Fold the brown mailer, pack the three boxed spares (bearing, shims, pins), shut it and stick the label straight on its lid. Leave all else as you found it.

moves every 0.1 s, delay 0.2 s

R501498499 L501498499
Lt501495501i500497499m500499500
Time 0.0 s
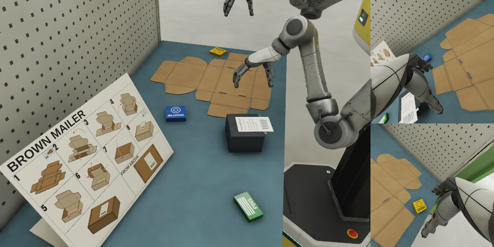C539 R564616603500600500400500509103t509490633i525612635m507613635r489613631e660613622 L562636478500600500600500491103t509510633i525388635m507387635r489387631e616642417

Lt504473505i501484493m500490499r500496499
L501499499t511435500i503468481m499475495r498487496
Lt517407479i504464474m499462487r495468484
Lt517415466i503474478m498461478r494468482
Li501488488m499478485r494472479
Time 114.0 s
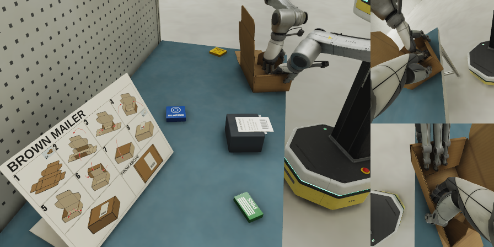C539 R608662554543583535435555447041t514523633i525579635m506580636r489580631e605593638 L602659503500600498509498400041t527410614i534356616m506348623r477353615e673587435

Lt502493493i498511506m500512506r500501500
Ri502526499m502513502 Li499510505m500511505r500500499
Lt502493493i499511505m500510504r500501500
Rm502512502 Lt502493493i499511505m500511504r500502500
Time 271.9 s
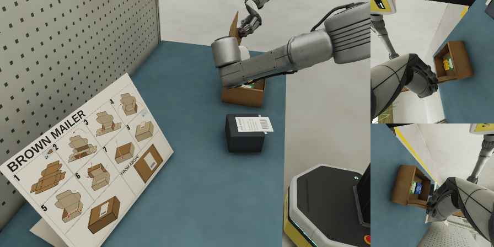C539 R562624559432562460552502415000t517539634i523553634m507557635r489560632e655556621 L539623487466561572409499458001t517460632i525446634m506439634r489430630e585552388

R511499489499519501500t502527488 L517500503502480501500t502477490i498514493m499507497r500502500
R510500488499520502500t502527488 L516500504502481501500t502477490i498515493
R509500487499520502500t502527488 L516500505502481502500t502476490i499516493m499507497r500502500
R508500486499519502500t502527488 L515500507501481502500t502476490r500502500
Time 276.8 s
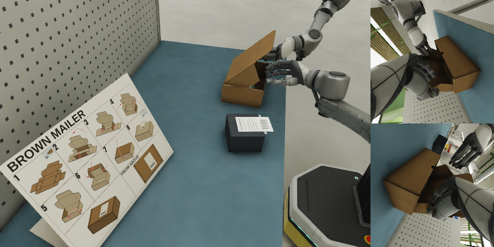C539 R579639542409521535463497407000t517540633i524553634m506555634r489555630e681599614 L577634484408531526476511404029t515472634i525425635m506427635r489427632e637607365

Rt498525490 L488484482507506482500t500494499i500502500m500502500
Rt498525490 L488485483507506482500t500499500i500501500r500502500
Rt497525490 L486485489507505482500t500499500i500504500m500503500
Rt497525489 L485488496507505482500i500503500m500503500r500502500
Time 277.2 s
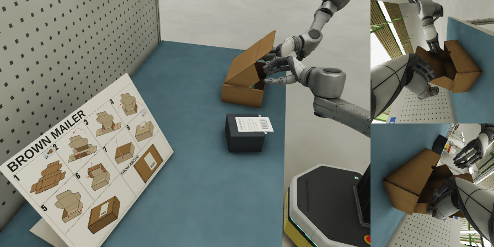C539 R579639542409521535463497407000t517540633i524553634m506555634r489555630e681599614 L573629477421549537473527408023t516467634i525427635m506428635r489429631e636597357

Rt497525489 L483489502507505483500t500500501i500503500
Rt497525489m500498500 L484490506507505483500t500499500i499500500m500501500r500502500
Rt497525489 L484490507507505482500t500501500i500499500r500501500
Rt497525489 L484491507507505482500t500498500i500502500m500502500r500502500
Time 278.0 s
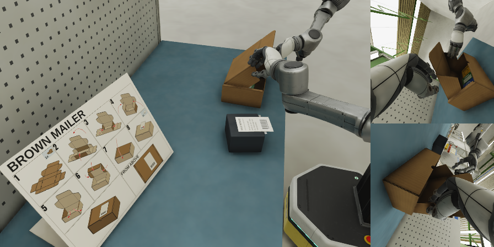C539 R579639542409521535463497407000t517540633i524553634m506555635r489555630e681599614 L561622479460570559481557420016t516466634i525432635m506434635r489433631e624590359

Rt496525489r500498499 L484492508507506482500t500501500i500499500m500500501r500501500
Rt496525489 L483492508506505483500t500498500i500502500m500502500r500502500
Rt496525489 L486493511506505484500t500499500i500501500m500501500
Rt496525489 L491493515505504486500t500501500i500499500r500501500
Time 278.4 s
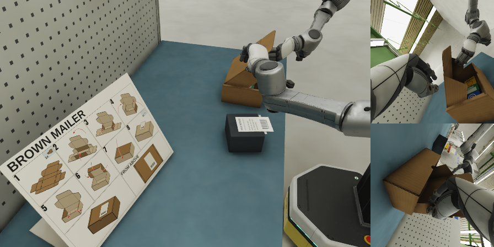C539 R579639542409521535463497407000t517540633i525553634m506555635r489555630e681599614 L555619482483570569491569428013t516463634i525434635m506435636r489435631e616589365

Rt496525489 L499496523503503491500t500499500i500501500m500501500
Rt496525489 L506497531502501496500t500496499i500502499m500502499
Rt496525489 L512499537t501489497i499507499m500503499
Rt496525489 L514498539t500500501i500500501m501500500
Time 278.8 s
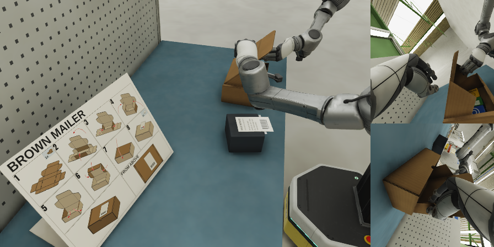C539 R579639542409521535463497407000t517540633i525553634m506555635r489555629e681599614 L552618490499567574499574433011t516463634i525435635m506436635r489436631e608589374

Rt496524489 L515498539t499501500i500498500m500500501
Rt495524490 L515498540500500500500t499506502i501498501m500498501
Rt495524490 L515500537m500499500
Rt495524490 L516502533
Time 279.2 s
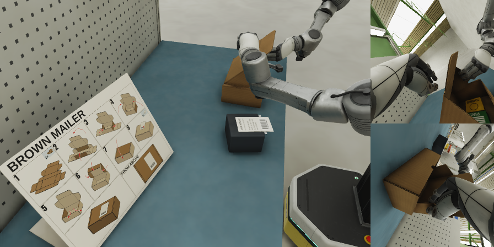C539 R579640542409521535463497407000t517540633i525553634m506555635r489555629e681599614 L557618506499567574500574433007t517460634i524437635m507437635r489436631e605593382

Rt495524490i496483491 L518505521
Rt495524490 L519510509
Rt495524490 L515510500
Rt495524490i496482490
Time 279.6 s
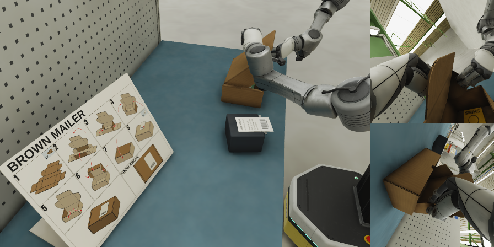C539 R579640542409521535463497407000t517540633i524553634m506555635r489555629e681599614 L564620518499567574500574433009t516462634i525437636m507436635r489436631e603596390

Rt495524490 L503500499500500500500
Rt495524490
Rt494524490
Rt494524490i495483491
Rt496518493i496487493m500499499
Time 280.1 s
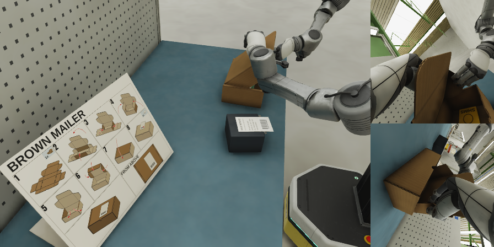C539 R580640542409521535463497407000t517540633i525553634m506555635r489555629e681600614 L566622518499567574500574433008t517461634i525437636m507436635r489436631e605599389

Rt498506498i499496498m500499500r500499500
Rt500499500i501500500m500501500r500501500 Lt500502500
Ri501501500
Ri500501500m500501500r500502500
Rt500500499i500501500m500502500
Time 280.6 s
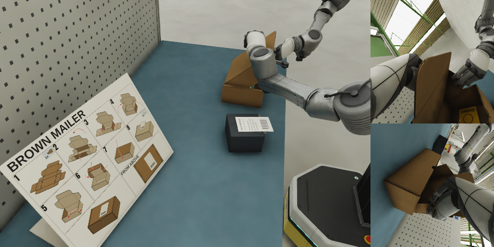C539 R579640542409521535463497407000t517538634i525553634m506555635r489555629e681600614 L566622518499567574500574433008t517461634i525437636m507436635r489436631e605598389

Rt500498499i501503500m500504500r500503500
Rt499494500i501510501m500509501r500508501
Rt498489501i500515501m500513501r500513501
Rt499491501i500514501m500512501r500511501 Lt499503501
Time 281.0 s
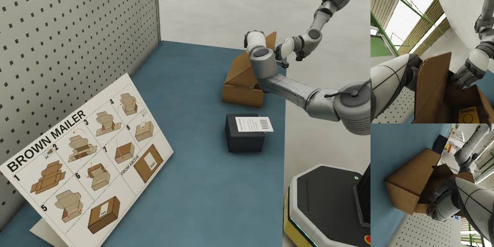C539 R579640542409521535463497407005t516536633i525556634m506559634r489558629e681599614 L566622518499567574500574433008t517461634i525437636m507436635r489436631e605599389

Rt499496501r500508501
Rt500501500i500504500
hold
R504497498t500501500i499502500m500502500r500503500
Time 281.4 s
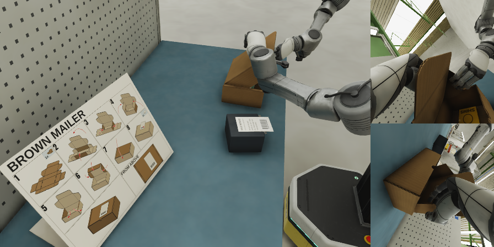C539 R579640542409521535463497407028t515527634i525571635m506572636r489571631e681599614 L566622518499567574500574433009t516462634i525437636m507436635r489436631e605599389

R510496496
R522493491t500499500
R533492486
R536494482500500499500e513507498
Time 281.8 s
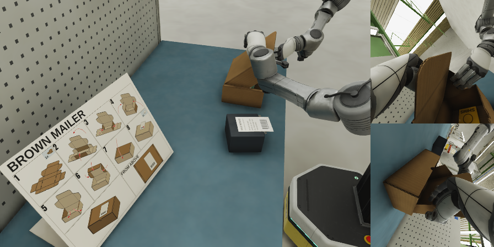C539 R582639541409521535463497407029t515528634i525573635m506574636r489574631e682600614 L566622518499567574500574433009t516462634i525437636m507436635r489436631e605599389

R533499479499500496500e508509495
R525508473497500493500e501515488 Lt500501500
R517517469496501490500e496520482
R509523467496501488500
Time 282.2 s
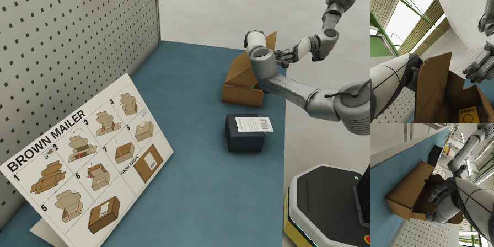C539 R595639534410525535463498407030t515527634i524573635m506574636r489575631e687602614 L566622518499567574500574433010t516463635i525437636m507436635r489436631e605599389

R503525468497501489500
R494525472498500492500
R486523477
R480517487499500498500 Lt500501500
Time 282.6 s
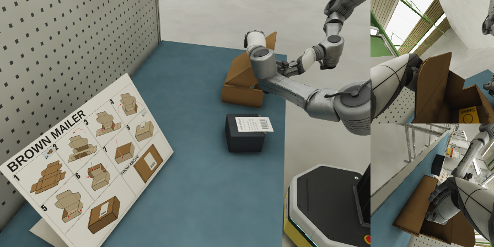C539 R598649521415540535462499408030t515527634i524573635m506574636r489575631e685610606 L566622518499567574500574433009t516462634i525437636m507436635r489436631e605599389

R481509496e485501491
R488502500
Lt500501501
hold
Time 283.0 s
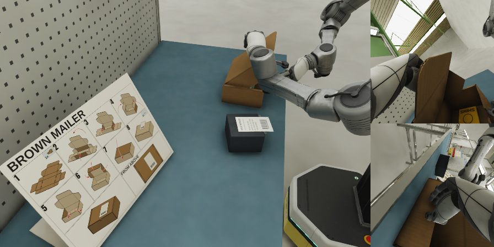C539 R591656516416542534462499408030t515527634i524573635m506574636r489575631e679615598 L566622518499567574500574433009t516462634i525437636m507436635r489436631e605599389

Rm501501500 Lt500500501
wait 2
R501498501m500501500 Lt500500499
R501498502
hold
